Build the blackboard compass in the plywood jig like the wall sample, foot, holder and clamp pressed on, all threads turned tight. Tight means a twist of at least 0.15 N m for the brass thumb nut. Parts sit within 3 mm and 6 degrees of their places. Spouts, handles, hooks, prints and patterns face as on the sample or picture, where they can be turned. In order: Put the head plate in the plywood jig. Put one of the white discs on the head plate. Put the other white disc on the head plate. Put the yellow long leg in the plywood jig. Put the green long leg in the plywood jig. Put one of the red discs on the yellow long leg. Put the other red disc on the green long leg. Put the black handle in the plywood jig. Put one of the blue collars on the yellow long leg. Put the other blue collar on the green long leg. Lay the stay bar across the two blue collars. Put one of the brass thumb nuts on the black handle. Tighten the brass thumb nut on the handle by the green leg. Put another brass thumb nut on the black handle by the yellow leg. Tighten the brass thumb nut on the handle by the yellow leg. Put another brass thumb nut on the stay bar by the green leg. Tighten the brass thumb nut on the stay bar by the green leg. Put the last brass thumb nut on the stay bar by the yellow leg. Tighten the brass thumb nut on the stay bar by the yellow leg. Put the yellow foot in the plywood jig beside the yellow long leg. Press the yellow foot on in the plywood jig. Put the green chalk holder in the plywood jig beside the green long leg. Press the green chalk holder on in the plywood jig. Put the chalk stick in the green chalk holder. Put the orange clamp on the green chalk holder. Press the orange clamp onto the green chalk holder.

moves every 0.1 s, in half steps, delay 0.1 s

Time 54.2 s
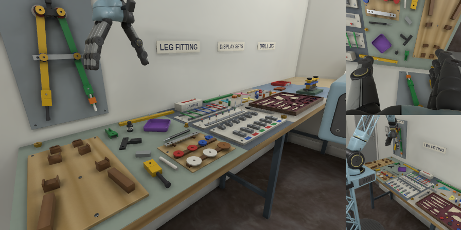C519 R456504398500600500426501433152t500408676i530590678m500590678r470590678e557383374

hold
Ri500503499r500503499
Ri500513494r500513494
Ri500520490r500520490
Ri500527483r500527483
Ri500521485r500521485
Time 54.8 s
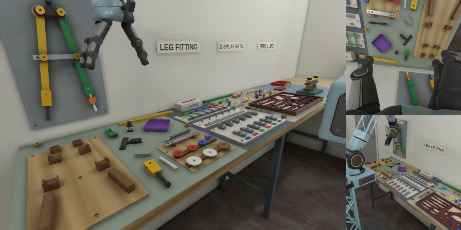C519 R456504398500600500426501433152t500407676i530611668m500590678r470611668e557383374

Ri500513490r500513490
Ri500507494r500507494
hold
Ri500501499r500501499
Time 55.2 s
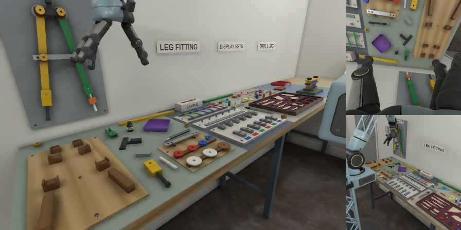C519 R456504398500600500426501433152t500407676i530624657m500590678r470624657e557383374

R500498500
Re504508496
Re508516494
Re510524493
Re510522493
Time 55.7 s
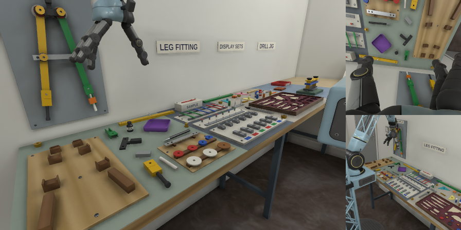C519 R456504398500600500426500433152t500407676i530625657m500590678r470625657e557384374

Re507520493
R500500500e506516494
hold
hold
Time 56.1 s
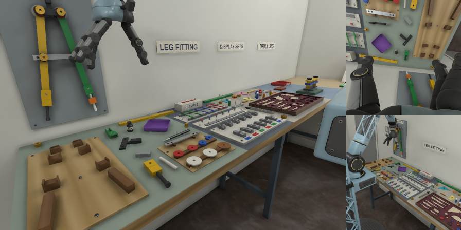C519 R456504398500600500426500433152t500407676i530625657m500590678r470625657e559388372

hold
hold
hold
R509500506t500503500m500497500
R516500513t500507500m500493500
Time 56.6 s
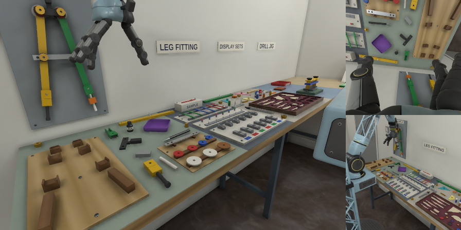C519 R456504398500600500426501433152t500407676i530625657m500590678r470625657e559389372

R530500524t500509500m500491500
R546500533t500510499m500490499
R563498544t500510499m500490499
R577498556500502500500t500508500m500490500
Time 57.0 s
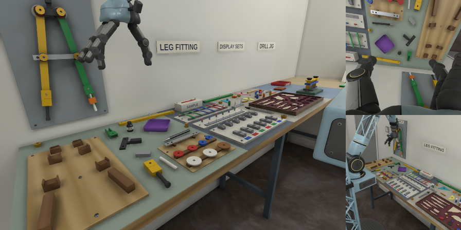C519 R462504402500600500426501433139t500417676i530625657m500579678r470625657e563387372

R589500567t500507500m500490500
R596500571500502500500t500506500m500490500
R600500572t500507500m500489500
R600498572t500507499m500489500
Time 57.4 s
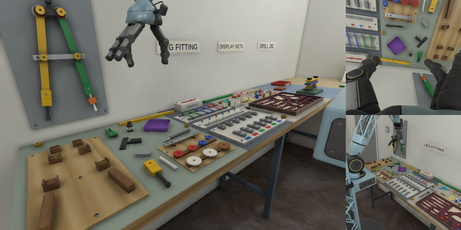C519 R479504415500600500425500434117t500427676i530625657m500566678r470625657e574383372

R600500572t500508499m500489500
R600500572501502499500t500508500m500489500
R600500572t500508500m500495500
R599500574500504500500t500509500m500495500
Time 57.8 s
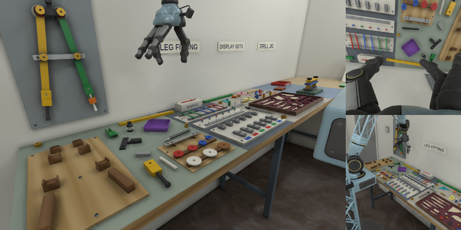C519 R500504429500600500425500434095t500435676i530625657m500553678r470625657e584380372

R599504574t500510500m500496500
R600508572t500510500m500496500
R600508572t500503500m500499500
R600510572501502499500t500507500i500497502m500484498r500497502
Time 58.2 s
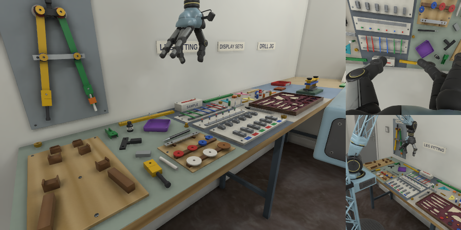C519 R521505444499600500424499436079t500446676i530625657m500548678r470625657e592379373

R599514574t500501500i500500499m500499500r500500499
R597518572t500504500i500501499r500501499
R599522571
R597526569501502499500
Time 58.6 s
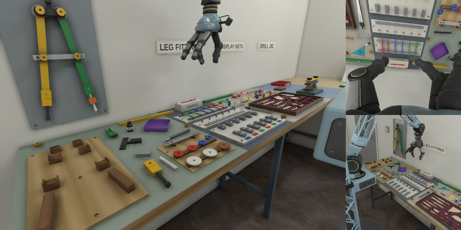C519 R543508461500600500423500436072t500450676i530625657m500545678r470625657e600381379

R597532569e536520543
R594538569500502500500
R593546568500502500500
R589554564
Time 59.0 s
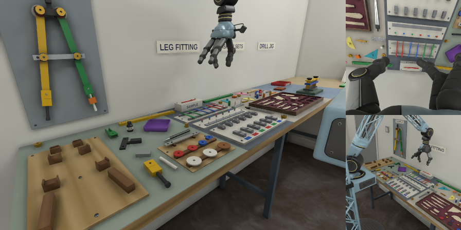C519 R564515475500600499422499437072t500451676i530625657m500546678r470625657e608386389

R581564560501502499500
R579574557
R570586551
R557594542
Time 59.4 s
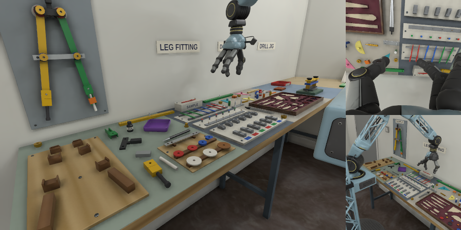C519 R579527486500600499422499438072t500451676i530625657m500546678r470625657e612392398

R543598531
R530594521
R516582510
R507566504
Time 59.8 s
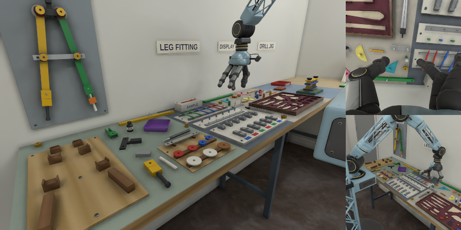C519 R589549493500600499422499438072t500451676i530625657m500546678r470625657e616404412

R501544501
R500528500
R500512500
hold
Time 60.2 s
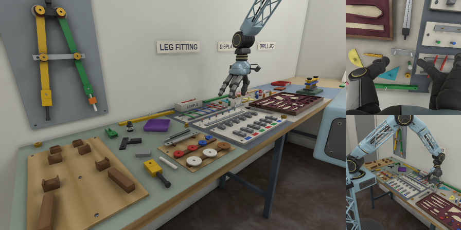C519 R589557494500600500422500438072t500451676i530625657m500546678r470625657e616407415

hold
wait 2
R500506500500502500500
R501514499500504500500
R501526499500506500500
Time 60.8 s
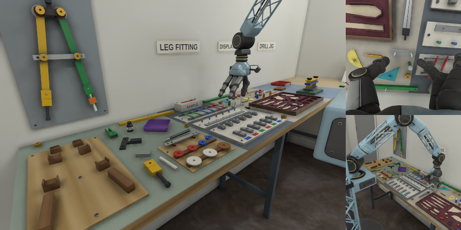C519 R589558494500600500421500439072t500451676i530625657m500546678r470625657e616408416

R501534499500508500500
R501538499500506500500
R501536499500504500500
R500528500
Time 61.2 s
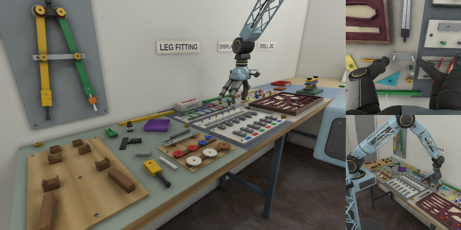C519 R590564493500600500419500442072t500451676i530625657m500546678r470625657e615411418

R500518500
hold
hold
R500502500
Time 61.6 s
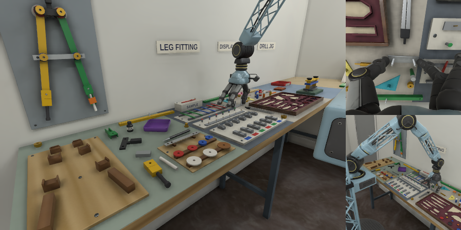C519 R590568493500600500418500443072t500451676i530625657m500546678r470625657e615413420

hold
Rt500502498m500499498
Rt500505493m500495493
R500500500500500500500t500505493m500495493
Rt500504493m500501501
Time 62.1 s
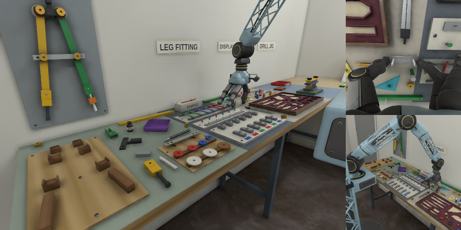C519 R590568493500600500418500442064t500455672i530625657m500542673r470625657e615413420

Rt500504493
Rt500504493
hold
Rt500501503i500498502m500494499r500498502
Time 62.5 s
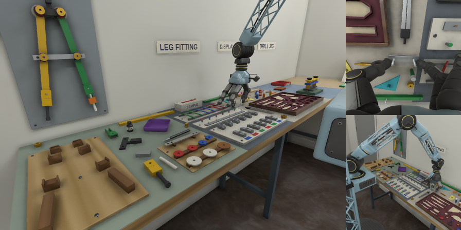C519 R590568494500600500418500442062t500460664i530625657m500545676r470625657e615413420

Rt500503505i500494505m500487497r500494505
Rt500507503i500493506m500482496r500493506
Ri500492506m500486497r500492506
R500492500t500508498i500492506m500487496r500492506
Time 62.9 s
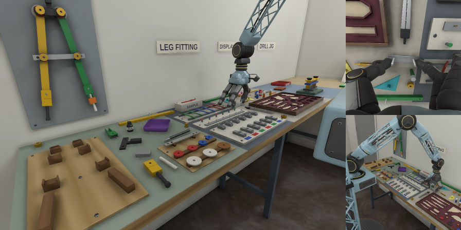C519 R590568493500600500418500442056t500460668i530619662m500539674r470619662e615413420

R500480500i500492506m500488497r500492506
R497460497i500492505r500492505
R490444493t500508498i500492505r500492505
R467436479i500492505r500492505
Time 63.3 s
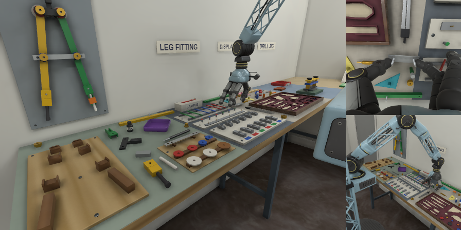C519 R590563493500600500418500442056t500460668i530609669m500539674r470609669e615409417

R440440464i500492505r500492505
R409456447i500492504r500492504
R392474436
R382490429i500495502r500495502
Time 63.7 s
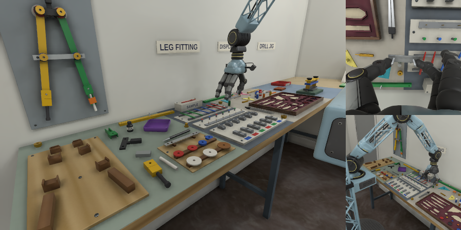C519 R576552485500600500418500442056t500460668i530599674m500539674r470599674e607401409

R382496427
R382498427499498501500
R382498429
R382500429
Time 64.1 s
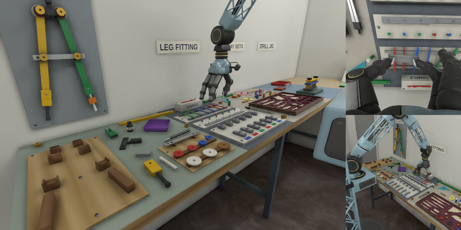C519 R551552470500600500419500442056t500460668i530596676m500539674r470596676e593398404

R380500428
R380498428t500509497i500499501r500499501
R380498428500498500500
R382500427
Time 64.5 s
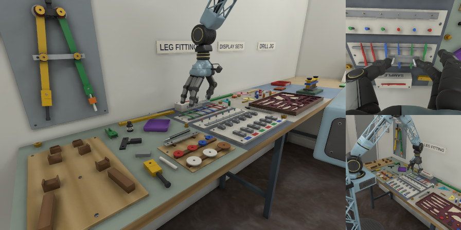C519 R530552458500600500419500442056t500460668i530596676m500540674r470596676e583397400

R382500427
R382498429
R382498429
R383500428
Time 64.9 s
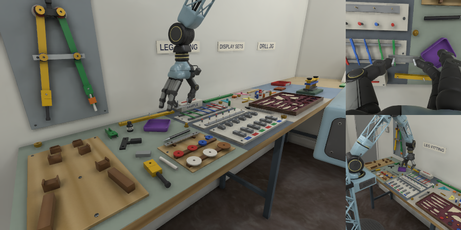C519 R505552443500600500419500441056t500461667i530595677m500540674r470595677e568398395

R382500427499498501500
R382500427
R380498428
R382500429
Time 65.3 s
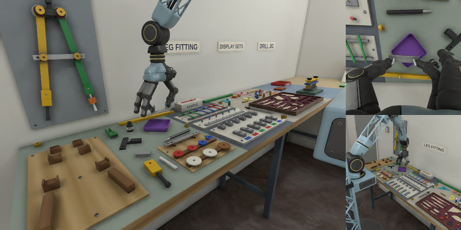C519 R478552426500600500419500441056t500461667i530595677m500540674r470595677e550403389

R382498429
R383500428
R380500428
R382500427500498500500
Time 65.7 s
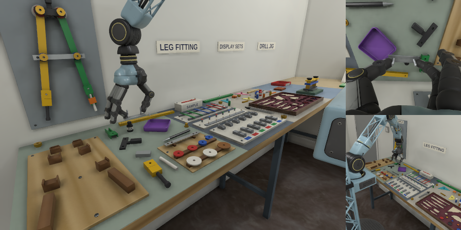C519 R456552414500600500419500441056t500461667i530595677m500540674r470595677e540408384

R382498429
R383498428
R385500429
R393500435
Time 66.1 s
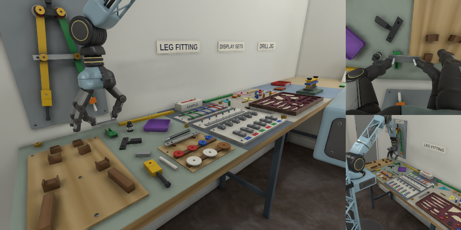C519 R432551399501600500420501440056t500461667i530595677m500540674r470595677e524418377

R404502443
R424506454500498503500
R443512467
R466516481
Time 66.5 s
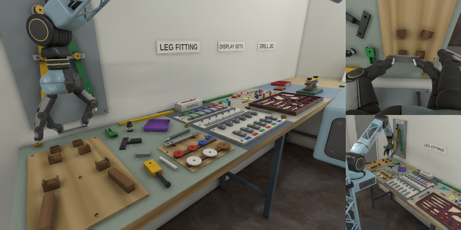C519 R412552387501600500420500440056t500461667i530595677m500540674r470595677e512429370

R486518492
R497512497
hold
hold
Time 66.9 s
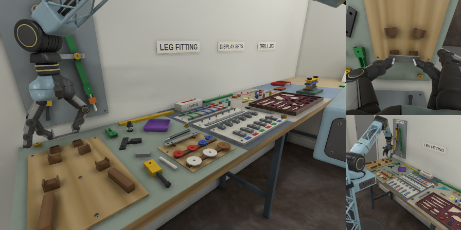C519 R407556384500600500420500439056t500461667i530595677m500540674r470595677e509433369

hold
hold
R499504501
R499512504
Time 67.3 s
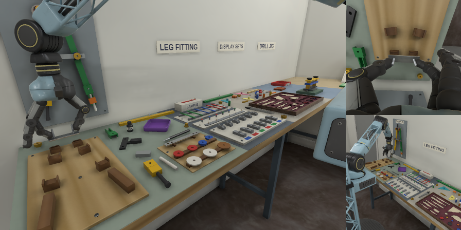C519 R407556384500600500420500439056t500461667i530595677m500540674r470595677e509433369

R497524506
R497528506499500499500
R497526503
R499520501
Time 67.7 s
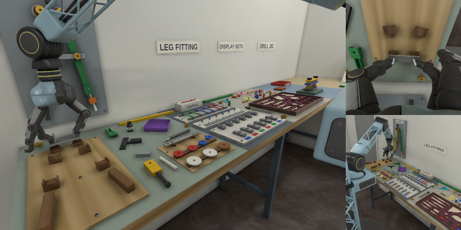C519 R406561385501600499420500439056t500461667i530595677m500540674r470595677e507438370

R500512500
R501508501
R501506501
hold
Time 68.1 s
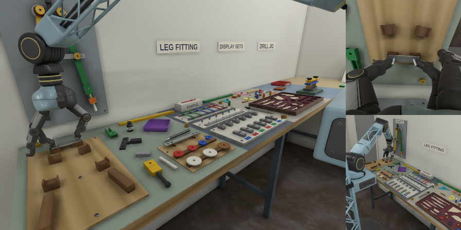C519 R406563385501600499420500439056t500461667i530595677m500540674r470595677e506439370

hold
Rt500506499m500490499
R500498500t500502500m500497500
R500496500t500500501m500500501
R500494500t500499501m500500501
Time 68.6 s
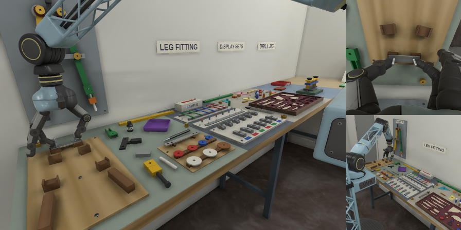C519 R406563385501600499420500439057t500461667i530595677m500542675r470595677e506439370

R501488499t500499502m500500502
R501478499t500499502m500500502
R500460500t500500502m500500502
R504446499500502500500
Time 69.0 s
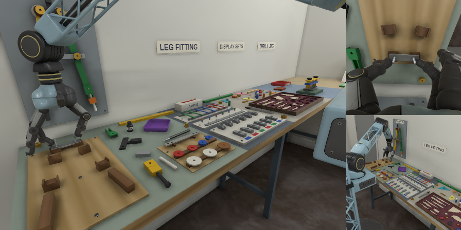C519 R406561385501600499420500439060t500459669i530595677m500543677r470595677e507437370

R525438494500516500500t500498503i500505497r500505497
R549442487500534500500t500496503i500517491m500501498r500517491
R576462479500554500500t500495503i500517490r500517490
R593486473500568500500i500516490m500502498r500516490
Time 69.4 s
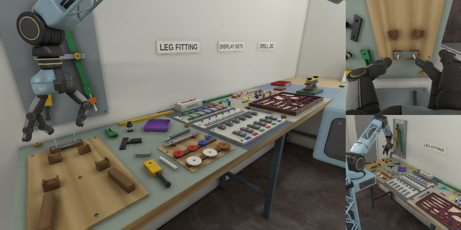C519 R411550384500600499414499449062t500457672i530601673m500543678r470601673e512427368

R603498472499576499500i500513490r500513490
R606498472499576499500t500499500i500511491r500511491
R606498472500576497500t500499500i500507494r500507494
R604500470500576497500i500504496r500504496
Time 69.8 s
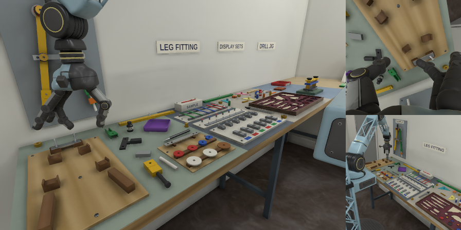C519 R434548378499600499400499504068t500454674i530621660m500545676r470621660e525406357

R604500470499574499500i500502498r500502498
R606500472499574499500
R606498472500574497500
R604498470500576497500
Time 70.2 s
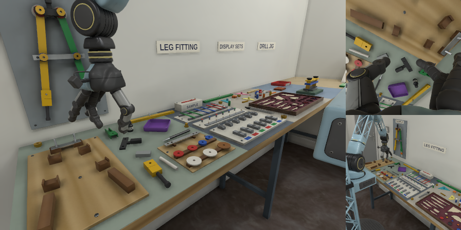C519 R453548372498600500413499550068t500453674i530624657m500545676r470624657e532397350

R603500472500576497500
R604500473499574499500
R603500472499574499500
R604498470499574499500
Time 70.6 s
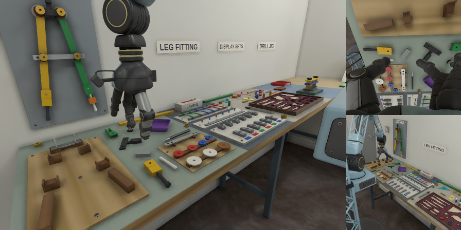C519 R474548366499600500452499588068t500453674i530624657m500545676r470624657e542388340

R604500470500574497500
R603504472500574497500
R599516473500570497500
R587528476499564499500
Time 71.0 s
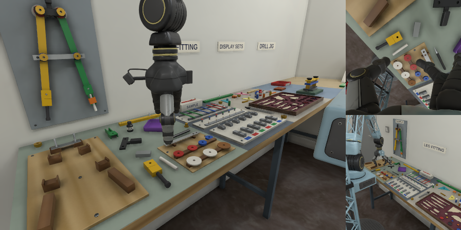C519 R498548360499600500510500599068t500453674i530624657m500545676r470624657e553381331

R563542484499546499500
R538548490500526497500
R518540496500512497500
R506526497
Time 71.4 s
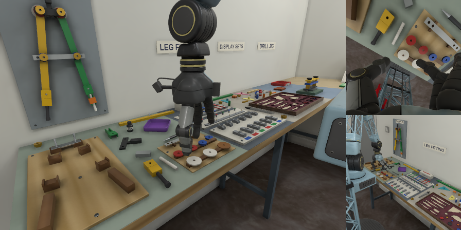C519 R509556357500600500538500593068t500453674i530624657m500545676r470624657e551382330

R503512500
hold
hold
hold
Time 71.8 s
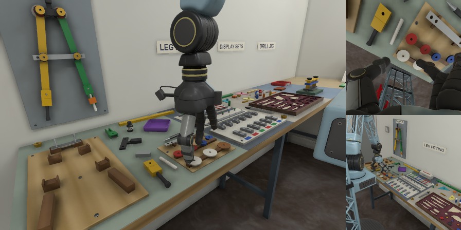C519 R510559356500600500539500592068t500453674i530624657m500545676r470624657e548384331

hold
R500506500t500501497m500499497
R500514500t500505492m500495492
R500526500t500508488m500492488
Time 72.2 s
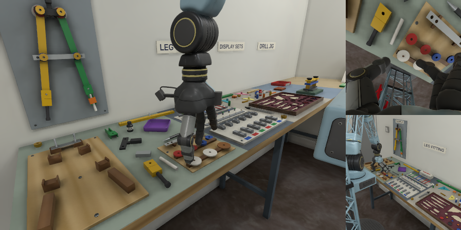C519 R510560356500600500539500592066t500454672i530624657m500543674r470624657e547384332

R499534499t500510487m500496492
R500540500t500502495m500496492
R500536500t500499499m500496495
R500528500t500498500
